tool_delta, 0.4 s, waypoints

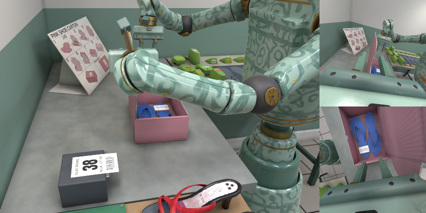R -35 330 1001, 2 95 -31, -99 -3 -17, 35. L -71 212 692, -16 10 98, 99 -2 17, 36. Base. Camera 534, 1 47 88, 100 -3 0

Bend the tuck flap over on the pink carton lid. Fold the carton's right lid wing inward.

R448552427504529502500 L500500500 B500500500
